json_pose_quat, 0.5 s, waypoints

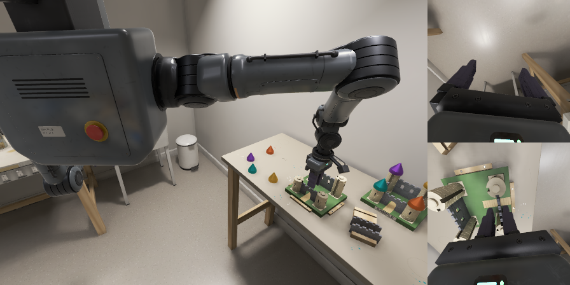R 186 -662 962, 1 0 -100, -59 81 -1, 20. L 419 349 875, 0 0 -100, 0 100 0, 94. Base. Camera -437 -318 1515, 86 6 -51, 5 -100 -3
{"right": {"position": [0.186, -0.662, 0.962], "rotation": [0.005, -0.312, 0.950, -0.002], "gripper": 0.020}, "left": {"position": [0.419, 0.349, 0.875], "rotation": [0.000, 0.000, -1.000, 0.000], "gripper": 0.094}, "base": [0.000, 0.000, 0.000]}

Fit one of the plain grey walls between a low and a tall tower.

{"right": {"position": [0.065, -0.792, 0.954], "rotation": [0.001, -0.463, 0.886, 0.000]}, "left": {"position": [0.419, 0.348, 0.875]}}
